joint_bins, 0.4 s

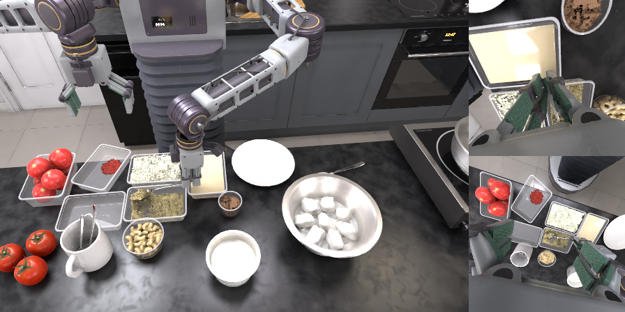R joints 98 41 -81 97 -82 104 -123, 564 -158 292, 0 0 -100, 0 100 0, 112. L joints 86 22 -95 80 91 -80 -23, 620 24 74, -2 -8 -100, 99 17 -3, 11. Torso joints 418. Camera 1179 84 761, -68 8 -73, 10 99 1

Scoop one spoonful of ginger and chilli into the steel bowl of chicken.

128 128 128 128 128 128 128 255 111 149 150 128 152 146 106 0 128
